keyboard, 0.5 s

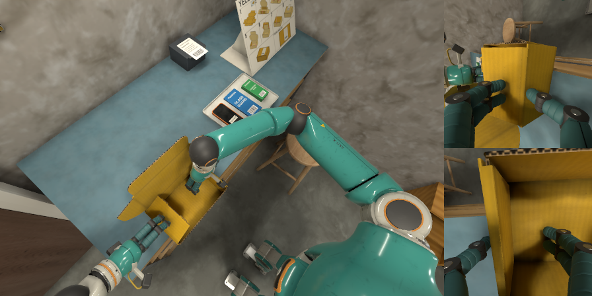R 9 681 202, 2 100 2, -63 2 -78, 75, tips 0 -46 145, 12 45 147, -12 46 147. L -106 623 39, 52 58 63, -38 81 -44, 29, tips 0 21 142, 12 -26 145, -12 -25 145. Base. Camera 1552, 10 90 42, 99 -11 0

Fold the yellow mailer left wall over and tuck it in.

R> z2 index 0 1 0 L> d1 f5 w2 k15 q1 j11 x7 thumb 0 6 4 index 0 -2 2 middle 0 -3 2
